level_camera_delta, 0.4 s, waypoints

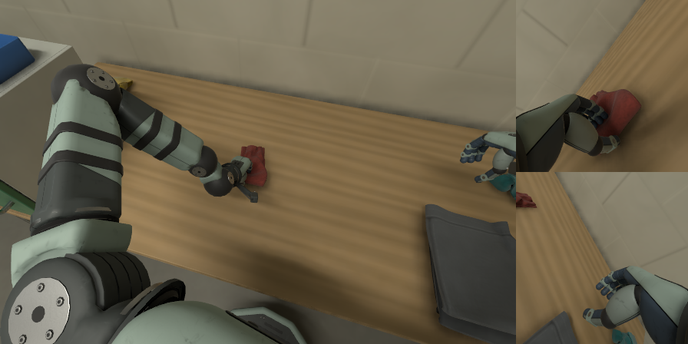R 439 399 295, 0 100 -1, 0 1 100, 36, tips 13 15 104, 18 63 106, 3 63 105, -11 64 102. L -40 631 432, 6 98 19, -30 20 -93, 31, tips 12 -17 104, 17 -61 105, 4 -61 104, -10 -62 102. Base. Head 26 54. Camera 652, 0 81 58, 100 0 0

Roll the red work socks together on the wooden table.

R499500501500500500501t500500500i500500500m500500500r500500500 L499506499498500501475t502478494i500513497m500505499r499507500 B500500500
